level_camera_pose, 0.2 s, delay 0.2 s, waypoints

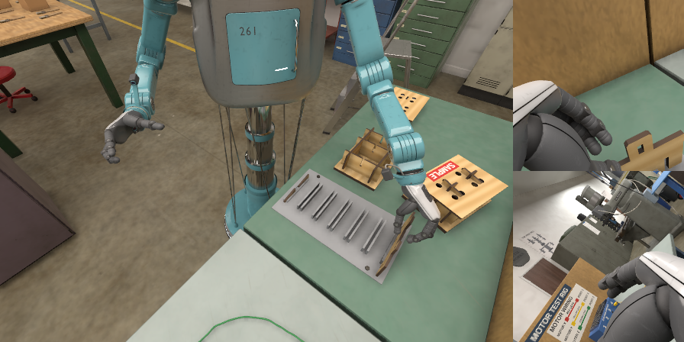R -274 360 421, 73 -16 -66, -66 4 -75, 96, tips 15 -12 123, 21 106 124, 4 106 125. L 370 599 311, -27 91 -31, -75 0 66, 17, tips 15 -31 124, 21 -63 125, 4 -63 125. Base. Camera 1587, -2 74 67, 100 2 0
R432590355573484434434504425096t500500500i500500500m500500500 L592650328473591469425500566017t500500500i500500500m500500500 B500500500

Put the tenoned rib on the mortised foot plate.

L591655326473591469425500566017t500501500m500499500
